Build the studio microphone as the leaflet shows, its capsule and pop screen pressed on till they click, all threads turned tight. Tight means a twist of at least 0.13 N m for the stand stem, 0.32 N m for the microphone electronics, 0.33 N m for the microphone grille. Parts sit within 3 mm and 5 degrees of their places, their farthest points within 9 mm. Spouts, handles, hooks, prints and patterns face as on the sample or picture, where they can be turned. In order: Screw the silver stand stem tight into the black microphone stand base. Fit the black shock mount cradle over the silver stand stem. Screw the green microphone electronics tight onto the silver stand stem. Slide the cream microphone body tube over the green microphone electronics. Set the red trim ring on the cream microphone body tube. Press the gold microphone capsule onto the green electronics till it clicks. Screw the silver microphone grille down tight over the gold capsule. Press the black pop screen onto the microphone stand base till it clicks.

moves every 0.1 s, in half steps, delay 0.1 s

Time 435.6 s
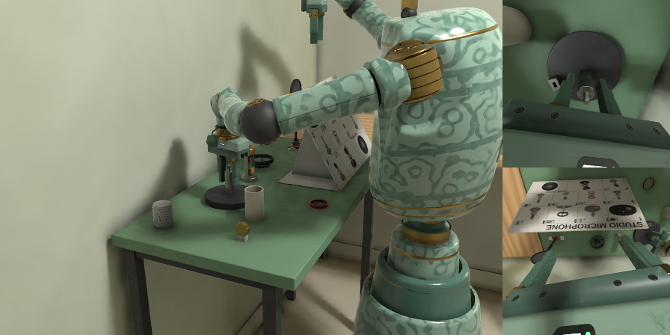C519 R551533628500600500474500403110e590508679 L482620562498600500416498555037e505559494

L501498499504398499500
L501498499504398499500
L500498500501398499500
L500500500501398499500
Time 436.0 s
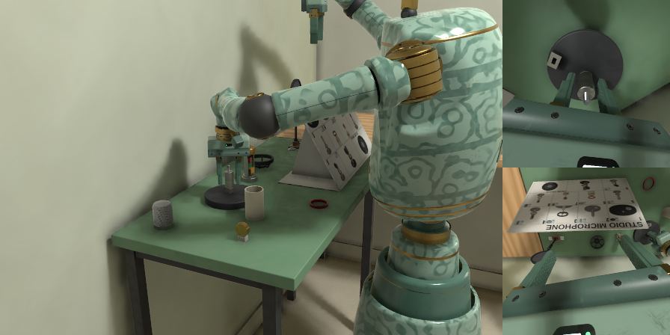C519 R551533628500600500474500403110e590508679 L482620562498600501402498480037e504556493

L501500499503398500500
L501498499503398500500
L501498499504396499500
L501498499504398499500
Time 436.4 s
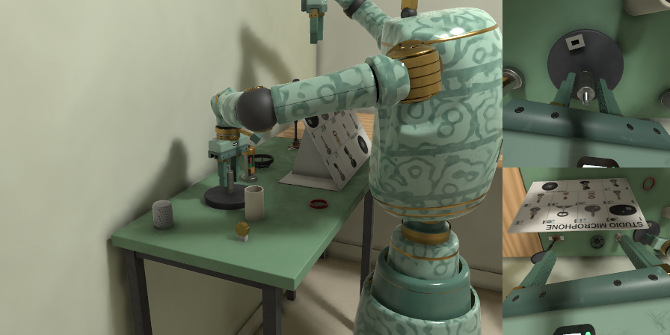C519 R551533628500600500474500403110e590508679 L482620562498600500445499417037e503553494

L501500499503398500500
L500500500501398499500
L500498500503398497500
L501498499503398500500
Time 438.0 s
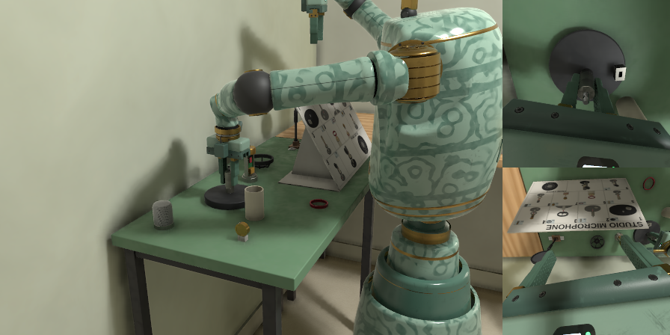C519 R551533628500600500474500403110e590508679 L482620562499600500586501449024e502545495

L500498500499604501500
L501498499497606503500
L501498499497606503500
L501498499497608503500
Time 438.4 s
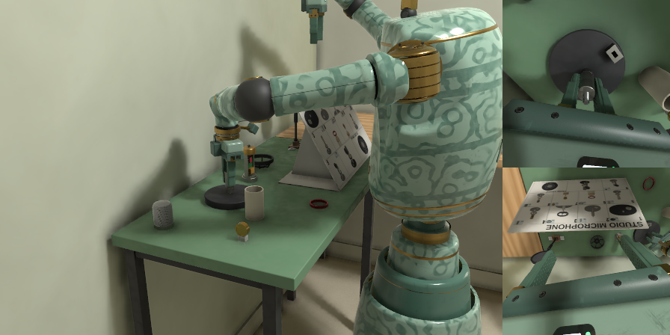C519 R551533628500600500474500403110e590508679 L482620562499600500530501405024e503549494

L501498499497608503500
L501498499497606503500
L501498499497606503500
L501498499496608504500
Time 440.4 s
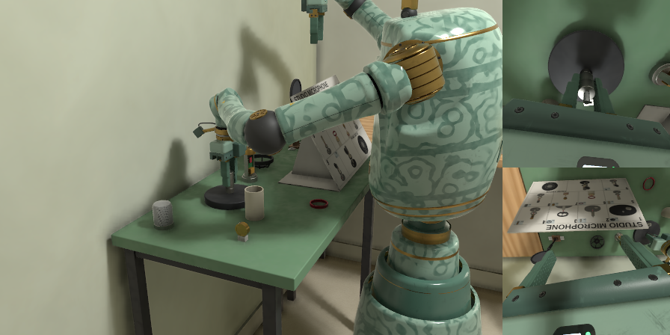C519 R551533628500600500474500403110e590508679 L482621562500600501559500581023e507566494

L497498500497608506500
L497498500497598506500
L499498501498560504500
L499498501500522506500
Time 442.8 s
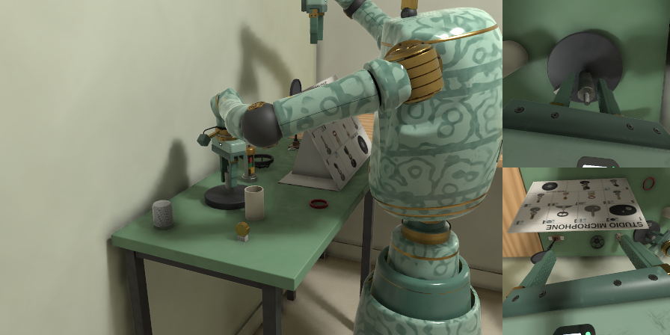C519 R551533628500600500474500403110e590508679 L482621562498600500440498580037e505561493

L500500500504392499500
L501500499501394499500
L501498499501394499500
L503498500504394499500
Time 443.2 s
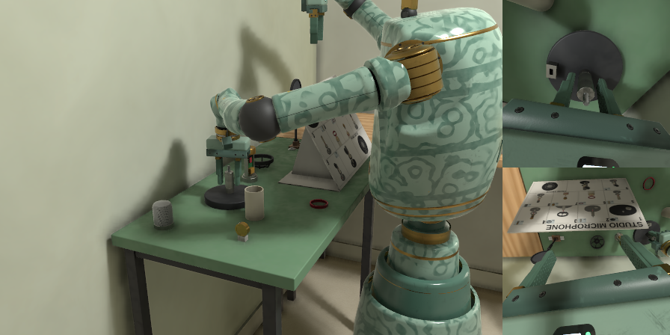C519 R551533628500600500474500403110e590508679 L482621562498600500401498510037e505558493

L501498499503394500500
L501500499503394500500
L500500500504394499500
L500500500503394497500
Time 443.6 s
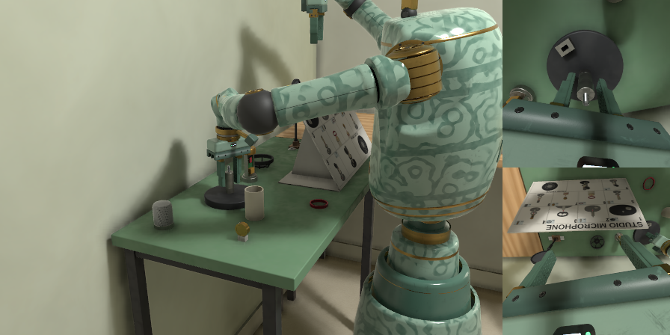C519 R551533628500600500474500403110e590508679 L482621562497600500424498435037e504554493

L500498500501392499500
L501498499503392500500
L501498499503394500500
L501498499503394500500
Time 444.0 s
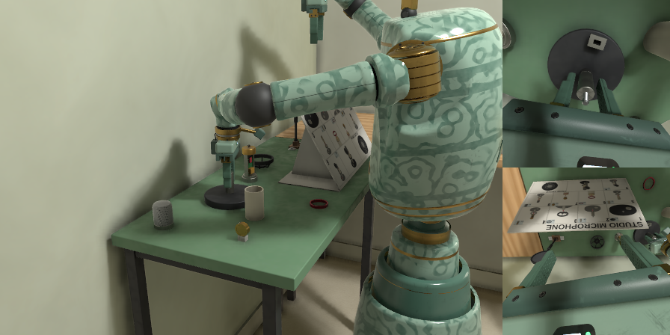C519 R551533628500600500474500403110e590508679 L482621562498600500496500400037e503551494

L503500500504394499500
L501500501504394499500
L500498500503400500500
L500498500500438500500
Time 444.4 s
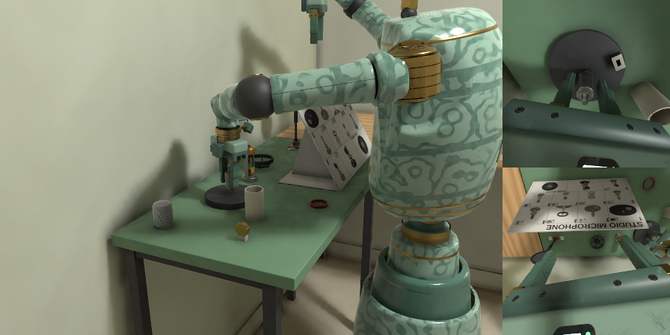C519 R551533628500600500474500403110e590508679 L482621562498600500570502429037e503547495

L501500499
hold
L501498499501500501480
hold
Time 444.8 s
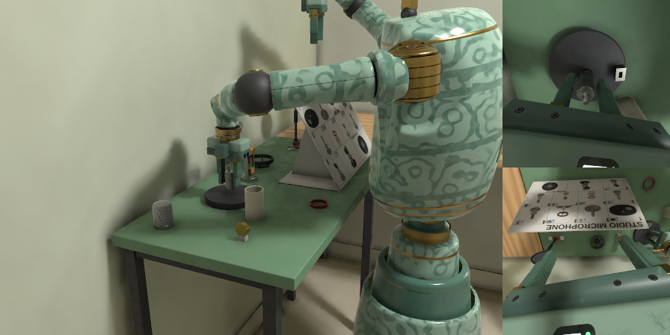C519 R551533628500600500474500403110e590508679 L482621562498600500587502450037e502545495

hold
hold
L500498500501508501500
L500498500500546500500
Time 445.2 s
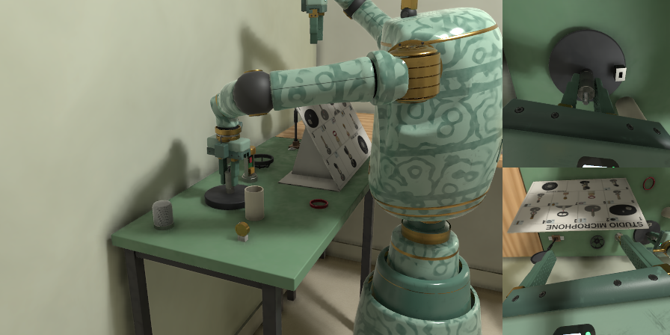C519 R551533628500600500474500403110e590508679 L482621562498600500587501450024e502545495

L500498500499586501500
L500498500500604503500
L500498500500606503500
L500498500497606503500
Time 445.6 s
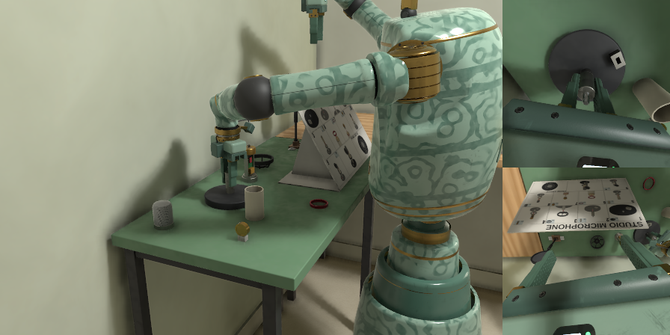C519 R551533628500600500474500403110e590508679 L482621562499600500548501413023e503548495

L501498499497606503500
L501498499497608503500
L501498499497608503500
L500498497497606503500
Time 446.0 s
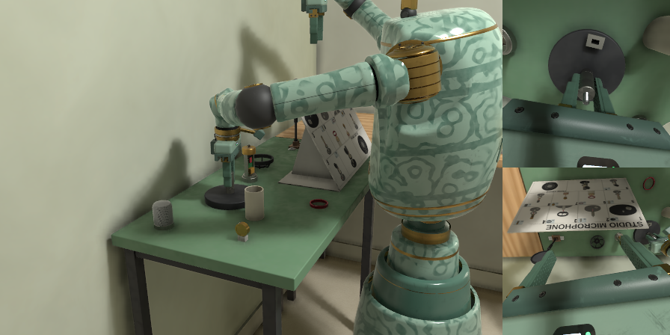C519 R551533628500600500474500403110e590508679 L482621562499600501469500405023e503552494

L500498497497606506500
L500498497497606506500
L500498497496608504500
L500498497497608506500
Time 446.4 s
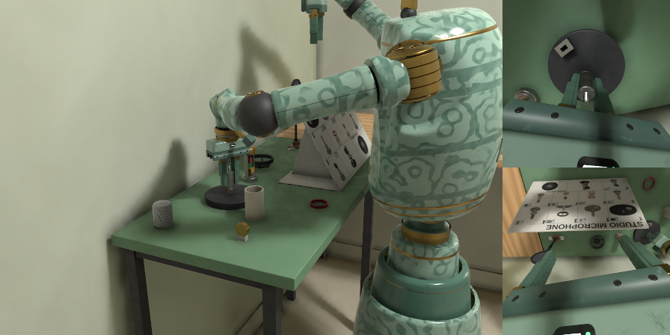C519 R551533628500600500474500403110e590508679 L482621562500600501410500457023e504556493

L497498497497606506500
L497498497496606507500
L497498497496606507500
L497498497496608507500
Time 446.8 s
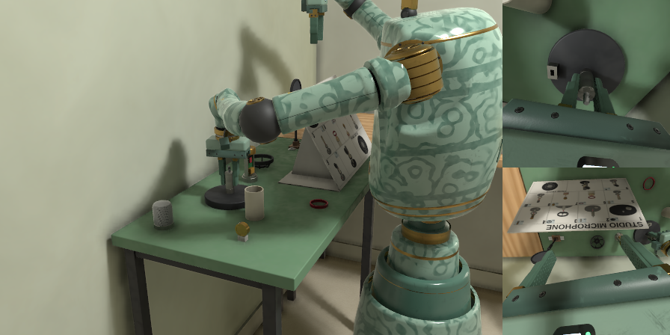C519 R551533628500600500474500403110e590508679 L482621562500600501407500536023e505559493

L497498497498608507500
L496498498498606507500
L496498498498606507500
L496498498498606507500
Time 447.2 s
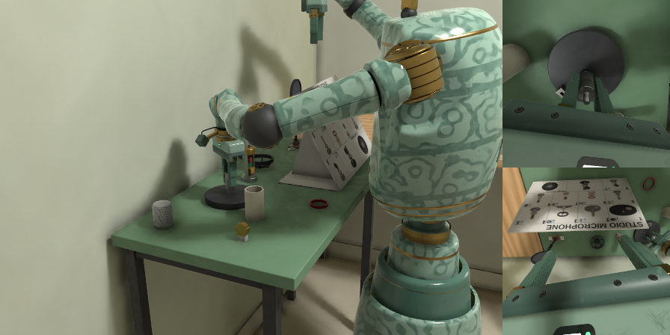C519 R551533628500600500474500403110e590508679 L483621562500600500463500593023e506562494

L496498498498606507500
L497498500498608504500
L497498500498608504500
L497498500498606504500
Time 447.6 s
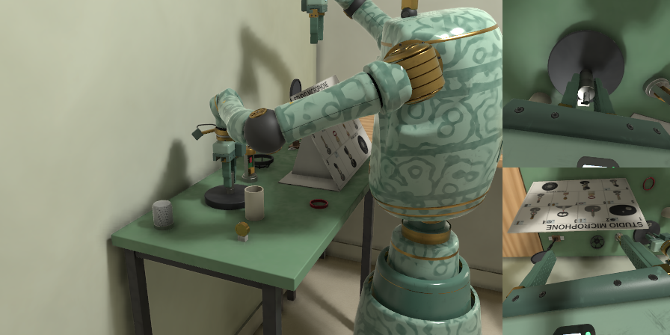C519 R551533628500600500474500403110e590508679 L483621562500600500542500591023e507565494

L497498500497606506500
L496498501497606506500
L496498501497600506500
L497498500498562504500
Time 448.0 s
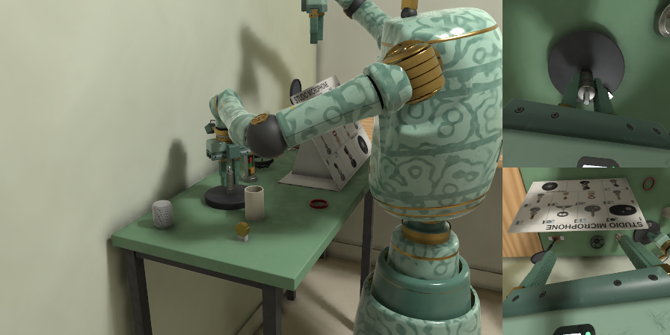C519 R551533628500600500474500403110e590508679 L482621562500600501595500532023e508568494

L497498500500522506500
hold
hold
L499498501500498506514
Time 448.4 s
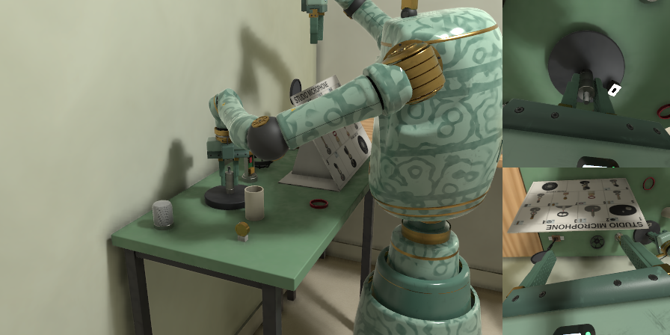C519 R551533628500600500474500403110e590508679 L482621562500600501600500503023e508569494

hold
L499498501
hold
L500498500500492500500
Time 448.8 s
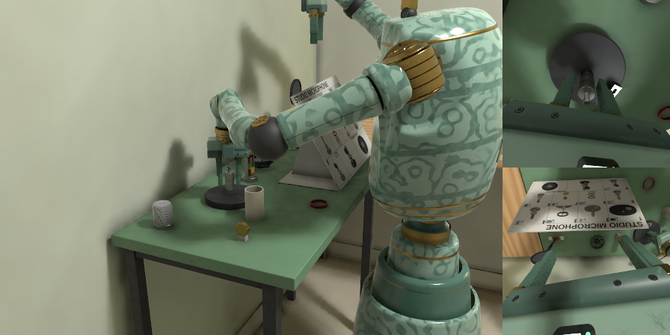C519 R551533628500600500474500403110e590508679 L482621562498600501600502504037e508569494

L501500499500454500500
L501500499503414500500
L500498500503396500500
L501498499501394499500
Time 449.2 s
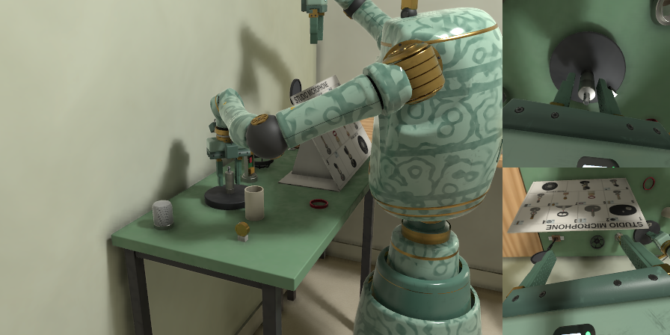C519 R551533628500600500474500403110e590508679 L482621562498600501593502537037e508568494

L503498500504394499500
L501500499504394499500
L500500500503394500500
L500498500501392499500
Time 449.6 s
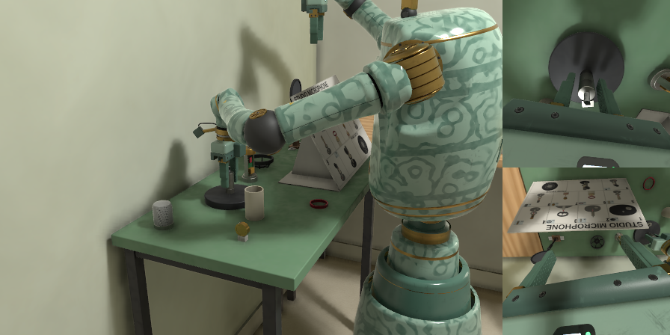C519 R551533628500600500474500403110e590508679 L482621562498600501537500593037e507565493

L501498501503392497500
L501500499503394500500
L501500499503394500500
L501498499504394499500
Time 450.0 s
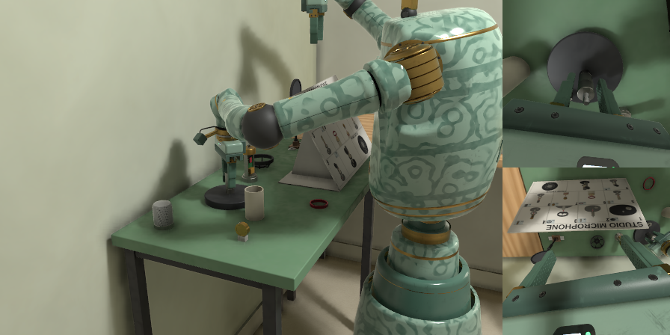C519 R551533628500600500474500403110e590508679 L482621562498600500457499590037e506562493

L500498500503392497500
L500498500501392499500
L501500499503394500500
L503498500503394500500
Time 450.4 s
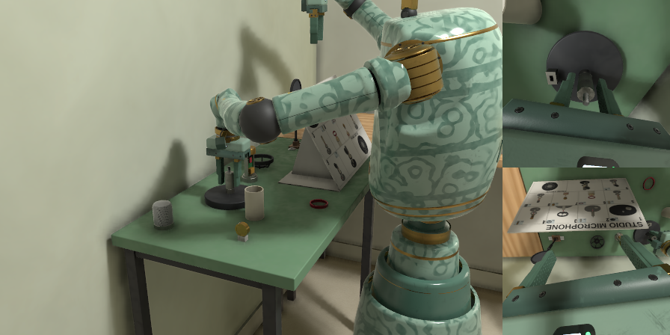C519 R551533628500600500474500403110e590508679 L482621562498600500405498530037e505559493

L501498499503394497500
L500500500504394499500
L500500500503392500500
L501498499501392499500
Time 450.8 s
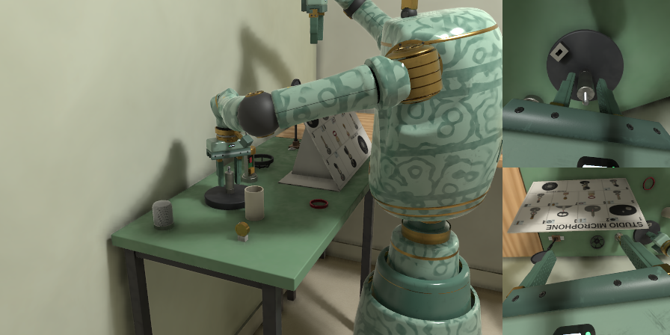C519 R551533628500600500474500403110e590508679 L482621562498600501413498451037e504555493

L501498499501394499500
L503500500504394499500
L500498500504394499500
L501500499503394500500
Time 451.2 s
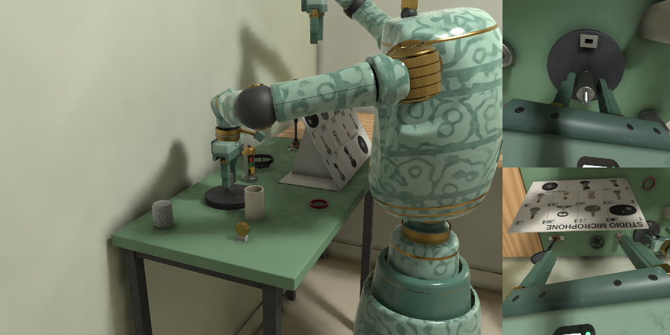C519 R551533628500600500474500403110e590508679 L482621562498600500476500403037e503552494

L501498499503392500500
L501498499503392500500
L500498500503394500500
L501500501503402500500
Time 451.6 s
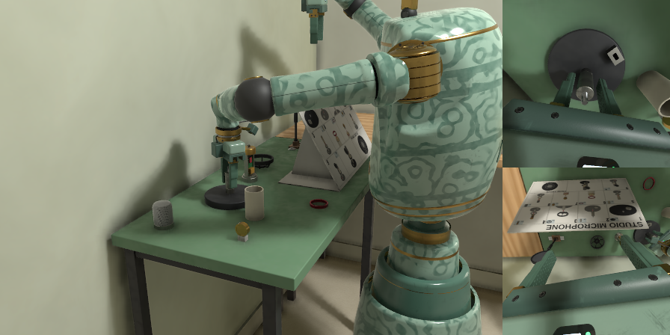C519 R551533628500600500474500403110e590508679 L482621561498600500555502416037e503548494

L500500500501438499500
hold
L501498499
L501498499501500501480
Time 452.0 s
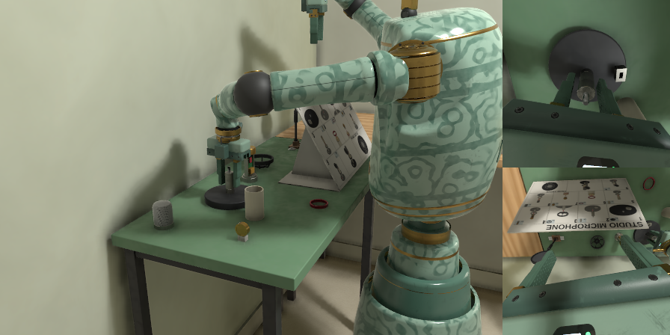C519 R551533628500600500474500403110e590508679 L482621562498600500587502451037e502546495

hold
hold
hold
L500498500501508501500
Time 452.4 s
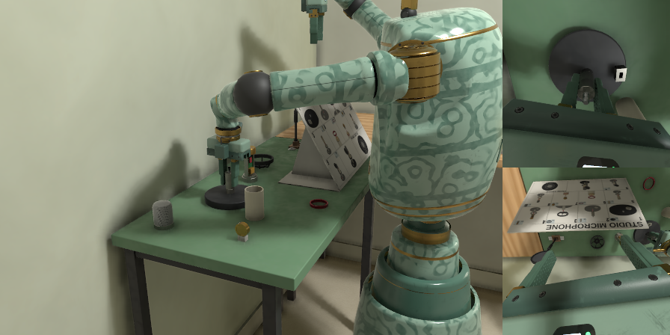C519 R551533628500600500474500403110e590508679 L482621562498600500587502451024e502546495

L500498500499546501500
L500498500499586501500
L501498499499604501500
L501498499497606503500
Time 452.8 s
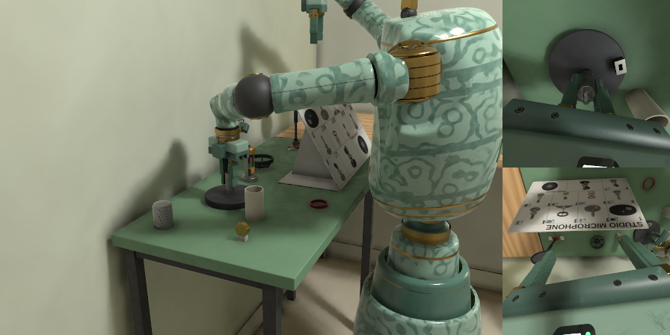C519 R551533628500600500474500403110e590508679 L482621562499600500566501425024e503547495

L501498499498606504500
L501498499497608503500
L501498499497608503500
L501498499497606503500
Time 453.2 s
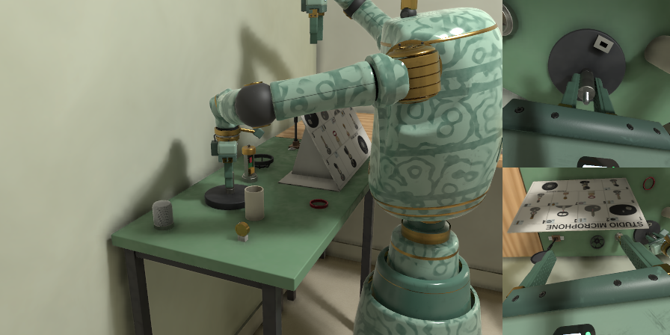C519 R551533628500600500474500403110e590508679 L482621562499600500490500400023e503551494

L503498497497606503500
L503498497497608503500
L500498497496608504500
L500498497497606506500
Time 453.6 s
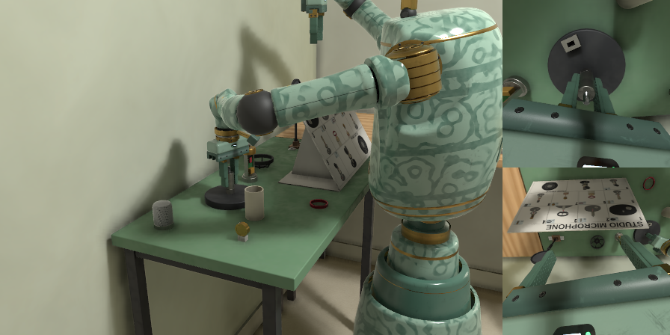C519 R551533628500600500474500403110e590508679 L482621562499600501421500439023e504555493

L500498497497606506500
L499498496497608506500
L499498496496608507500
L497498497496606507500
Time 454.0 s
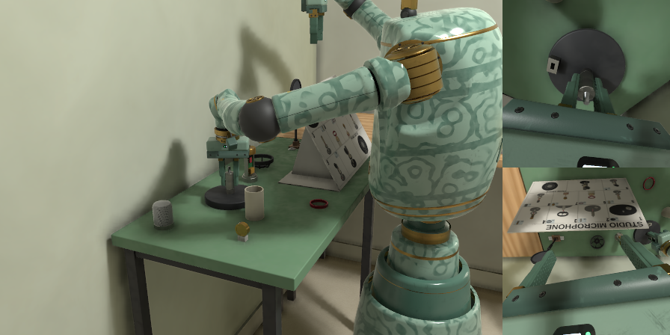C519 R551533628500600500474500403110e590508679 L482621562500600501401500516023e505559493

L497498497497606508500
L497498497498606507500
L496498498498608507500
L496498498498608507500
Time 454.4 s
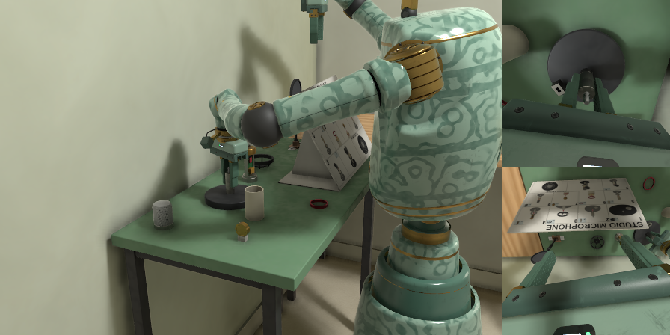C519 R551533628500600500474500403110e590508679 L483621562501600501444500583023e506562493

L496498498498606507500
L496498498498606507500
L494498500500606506500
L496498501498606504500
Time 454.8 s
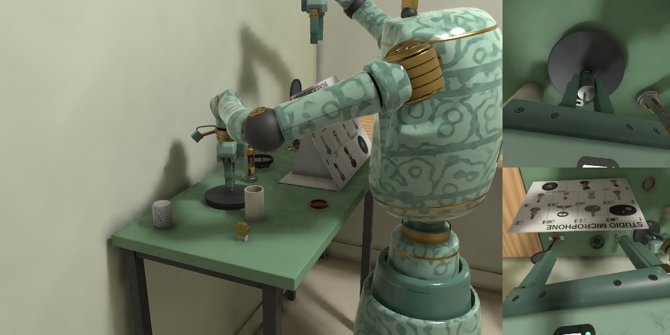C519 R551533628500600500474500403110e590508679 L483621561500600500522500597023e507565494

L496498501498608504500
L496498501498608504500
L496498501497606506500
L496498501497598506500
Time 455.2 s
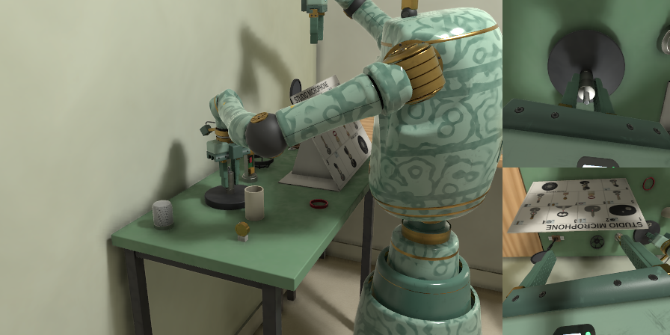C519 R551533628500600500474500403110e590508679 L483621561500600501586500550023e508567494

L497498503500562506500
L497498503500522506500
hold
hold
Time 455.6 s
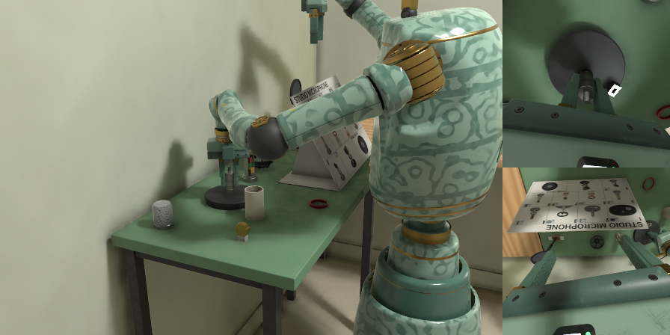C519 R551533628500600500474500403110e590508679 L482621561500600501600500505023e508569494

L497498503500498506514
hold
hold
hold
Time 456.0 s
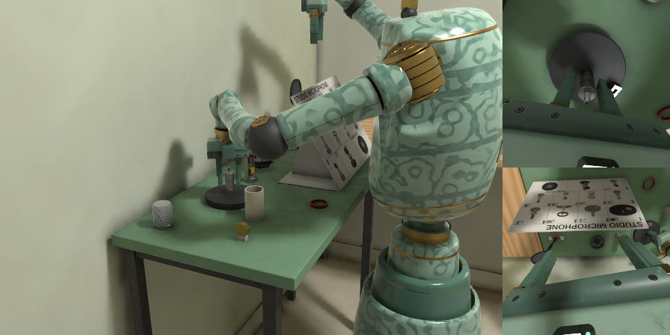C519 R551533628500600500474500403110e590508679 L482621562499600501600501505037e508569494

L501498499500492500500
L501498499500454500500
L500498500503414500500
L500500500503396500500
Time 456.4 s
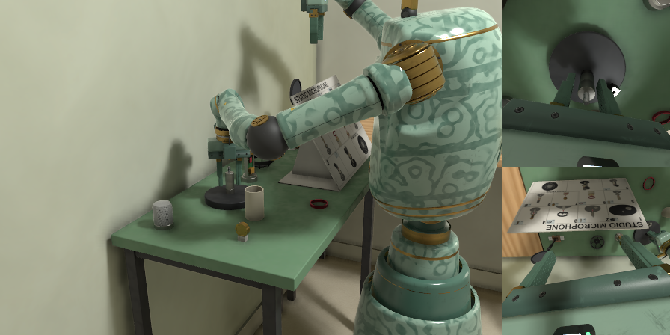C519 R551533628500600500474500403110e590508679 L482621562498600500598502520037e508568494

L501500499503394500500
L501498499503392500500
L501498499504392499500
L501500499503392497500
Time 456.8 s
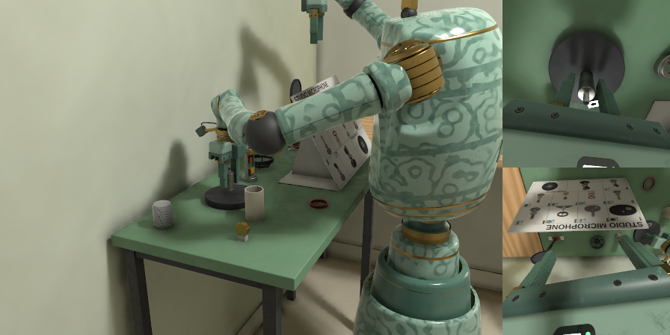C519 R551533628500600500474500403110e590508679 L482621562497600500553501585037e507566493

L500500500503392497500
L500500500503394500500
L501498499503394500500
L501498499503392500500
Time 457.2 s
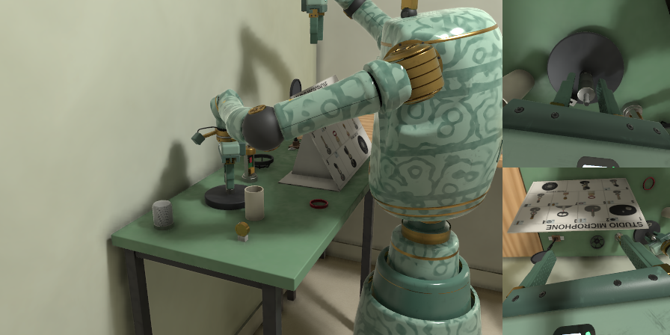C519 R551533628500600500474500403110e590508679 L482621562498600501475499597037e506563493

L501498499503392497500
L501498499503392497500
L500500500503392500500
L500500500503392500500
